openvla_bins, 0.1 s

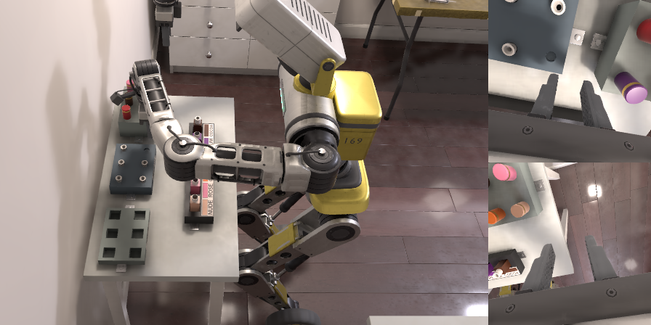R -232 -377 1536, -8 64 76, -3 -77 64, 40. L -260 -94 1449, -7 64 77, -3 -77 64, 30. Base. Camera 1153, 8 -64 -76

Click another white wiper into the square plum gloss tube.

128 128 128 128 128 128 93 113 135 126 128 128 128 70 128 128 128
